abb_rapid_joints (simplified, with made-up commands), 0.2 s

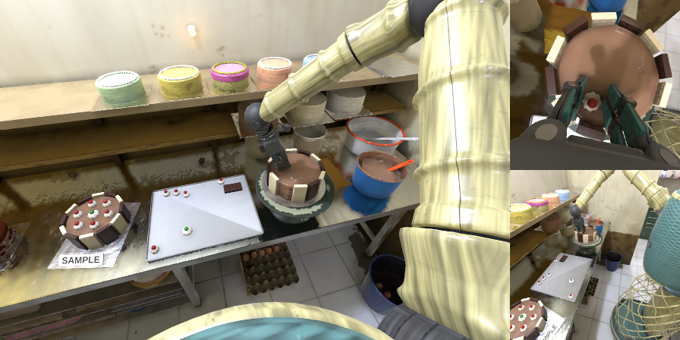R joints 129 30 26 106 104 68 -26, 712 -340 1070, -6 -43 -90, -98 18 -2, 38. Torso joints 787. Base. Camera 129 -27 1640, 69 -24 -69, -32 -95 0
MoveAbsJ [129.0,30.3,26.0,106.3,103.8,67.9,-26.0], v10, fine, tool0;
g_MoveTo 38.0;
Set_torso [787.1];
Set_base [0.0,0.0,0.0];

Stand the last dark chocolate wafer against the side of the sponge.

MoveAbsJ [130.5,30.5,26.2,106.7,104.3,68.8,-26.3], v30, fine, tool0;
